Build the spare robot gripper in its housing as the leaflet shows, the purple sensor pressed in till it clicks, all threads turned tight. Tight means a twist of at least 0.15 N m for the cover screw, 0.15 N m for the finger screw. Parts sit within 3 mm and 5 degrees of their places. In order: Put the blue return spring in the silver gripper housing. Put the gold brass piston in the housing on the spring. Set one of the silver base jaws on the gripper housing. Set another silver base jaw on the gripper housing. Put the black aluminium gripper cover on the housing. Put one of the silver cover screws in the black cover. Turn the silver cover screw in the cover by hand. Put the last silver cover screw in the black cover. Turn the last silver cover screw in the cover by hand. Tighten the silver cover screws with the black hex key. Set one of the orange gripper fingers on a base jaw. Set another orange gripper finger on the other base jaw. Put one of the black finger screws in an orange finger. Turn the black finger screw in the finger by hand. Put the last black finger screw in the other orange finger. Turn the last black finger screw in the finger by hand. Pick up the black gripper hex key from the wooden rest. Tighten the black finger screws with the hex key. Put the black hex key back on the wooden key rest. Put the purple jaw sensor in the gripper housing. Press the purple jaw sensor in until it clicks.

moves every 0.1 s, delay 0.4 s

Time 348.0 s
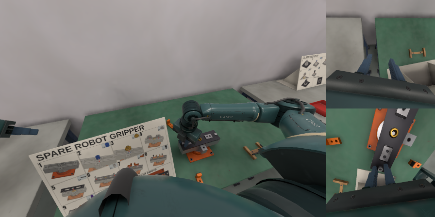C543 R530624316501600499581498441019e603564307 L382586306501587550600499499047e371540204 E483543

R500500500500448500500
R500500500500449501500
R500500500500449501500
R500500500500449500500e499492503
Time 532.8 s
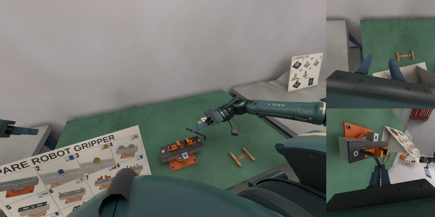C543 R543607322421558481464430438005e629544278 L382586306501587550600499499047e371539204 E483543

R532502490515489494500
R531501491515490495500
R532502490515490495500
R531503491515490495500
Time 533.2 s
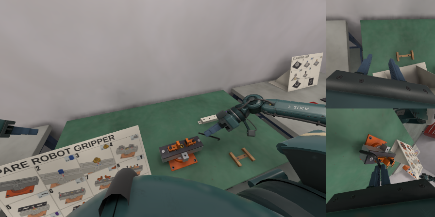C543 R557608317431570484467449420005e633543266 L382586306501587550600499499047e371539204 E483543

R530505491515490496500
R528509492516490498500e501501471
R526513493516490499500e500503472
R524517494516490499500e499503476
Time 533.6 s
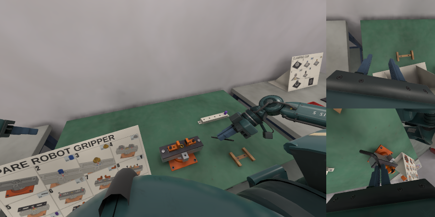C543 R570609312438578491478472407005e635541253 L382585306501587550600499499047e371539204 E483543

R523520493516490500500e498505478 Le499502500
R523521494516490500500e497508479
R523521494516490500500e496511481
R522521494516490501500
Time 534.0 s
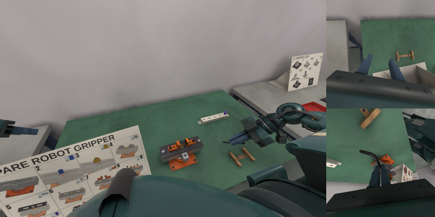C543 R582613309441581501491495400005e635542241 L382586306501587550600499499047e371539204 E483543

R521521494516490501500
R521522494516490500500
R520521494516490500500
R517520495515491501500e494522489
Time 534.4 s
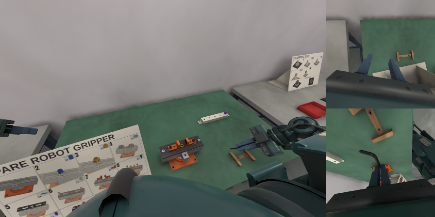C543 R591623306440579512506519402005e633547233 L382586306501587550600499499047e371539204 E483543

R513517496512493501500e494522492
R507513498508495501500
R503509499505496500500
R501505500503498500500
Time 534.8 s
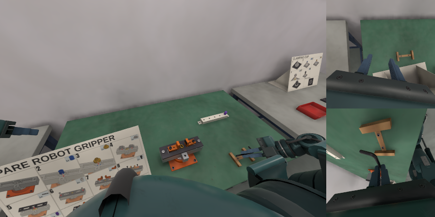C543 R600632303436574521519542411005e631555227 L382586306501587550600499499047e371539204 E483543

hold
hold
R500500500499498502500
R501500500499497504500
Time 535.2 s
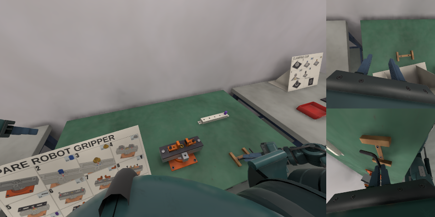C543 R602637303433570525525552418005e630559226 L382586306501587550600499500047e371539204 E483543

R501501500499497504500
R500503499
R500504500
R501506500
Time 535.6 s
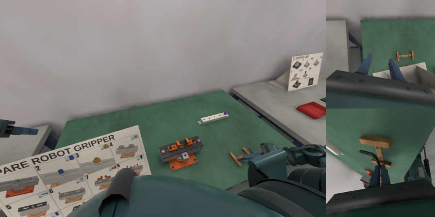C543 R602637303431569523525553419005e630560228 L382586306501587550600499500047e371539204 E483543

R501506500
R500506500
R500505500
R500504500
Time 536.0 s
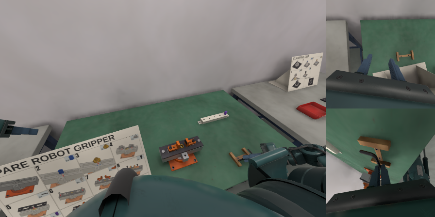C543 R602638303429567522525553419005e630561229 L382586306501587550600499499047e371539204 E483543

hold
hold
hold
R500500500499500500510
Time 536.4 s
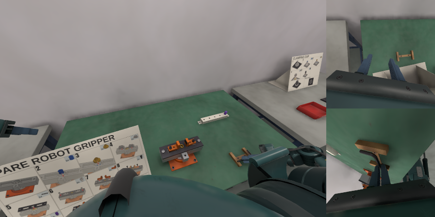C543 R602641303429567522525553419005e630562230 L382586306501587550600499499047e371539204 E483543

hold
hold
hold
hold
hold
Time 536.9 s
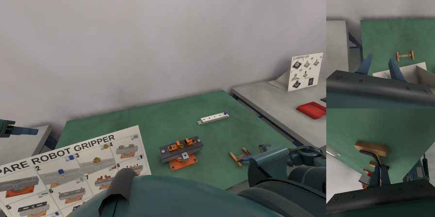C543 R602641303429567521525552419012e630562230 L382586306501587550600499499047e371539204 E483543

R503497499
R506493498
R511489499e500497496
R514486503500500499504e501495499
R515485513498502496500e504491507
R513486524496503494504e506488515
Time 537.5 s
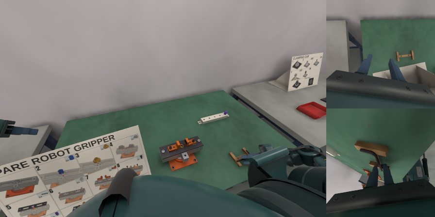C543 R603641302429567521525552419015e630561230 L382586306501587550600499500047e371539204 E483543

R508488538495505491500
R505491548495506488500
R503493553494506487500
R503493555494507487505
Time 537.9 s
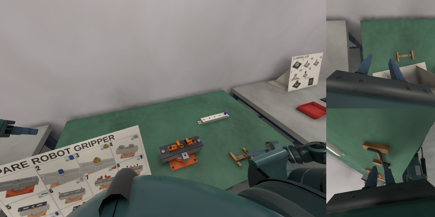C543 R609635304431569521526551418019e631559230 L382585306501587550600499499047e371539204 E483543

R502493556494507487500
R501494555493507487503
R501494555493507486500
R502493555494507486503
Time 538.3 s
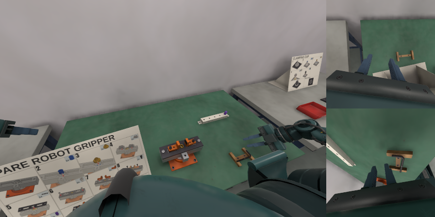C543 R612631323445581520526539412023e634552247 L382586306501587550600499500047e371539204 E483543

R503492555494507486500
R503493553493507486500e469497558 Le499500500
R502497550493506487500
R503501544494506488500
